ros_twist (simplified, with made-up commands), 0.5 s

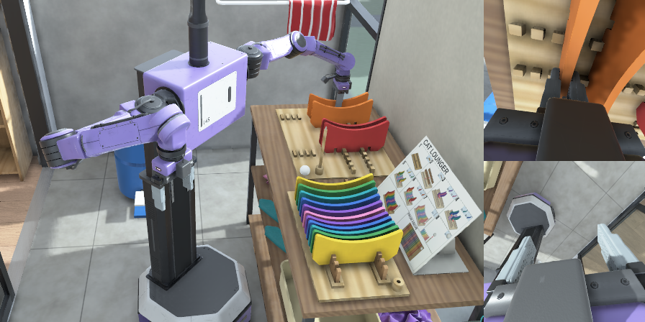R 329 -429 419, 0 0 -100, 0 -100 0, 94. L 199 818 94, 0 0 -100, 68 -73 1, 15. Base. Camera 1027 -1140 1244, -46 67 -59, 81 59 4

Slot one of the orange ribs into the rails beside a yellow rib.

right_twist: {linear: {x: 0.000, y: 0.000, z: 0.000}, angular: {x: 0.00, y: 0.00, z: 0.00}}
right_gripper: {position: 0.094}
left_twist: {linear: {x: 0.001, y: -0.002, z: 0.081}, angular: {x: 0.00, y: 0.00, z: 0.00}}
left_gripper: {position: 0.006}
cmd_vel: {linear: {x: 0.000, y: 0.000}, angular: {z: 0.000}}
